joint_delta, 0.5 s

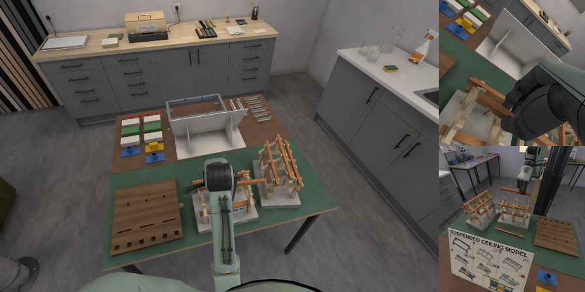R joints -48 6 128 -3 -96 -4, 397 360 264, 7 -5 -100, 65 76 1, 7, tips 20 42 149, 30 68 150, 8 68 150, -14 52 68. Torso joints 841. Base. Head 43 47. Camera 89 54 951, 50 46 -74, 68 -74 0

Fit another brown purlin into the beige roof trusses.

R495468502515542482493t502512497i499493498m499494497r500500500 B500500500
